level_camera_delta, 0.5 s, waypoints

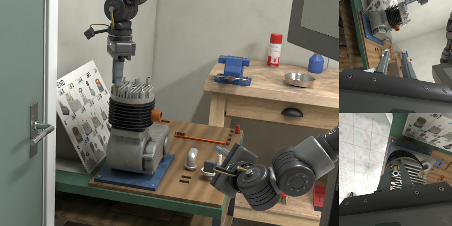R -118 422 1573, 0 100 0, -30 0 95, 22. L 152 512 1263, -35 9 93, 47 -84 26, 30. Base. Camera 1542, 2 31 95, 100 -8 0

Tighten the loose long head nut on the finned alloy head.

R501500500500371499500 L500499500500500499500 B500500500
